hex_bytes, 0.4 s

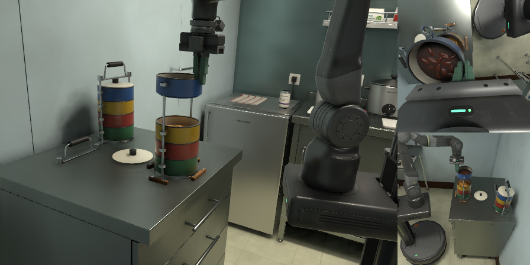R 10 123 882, -1 100 0, 89 1 -45, 5. Base. Camera 404, 2 29 96, 100 -6 0

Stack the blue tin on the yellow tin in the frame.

7FD802974800800800FEF800800800
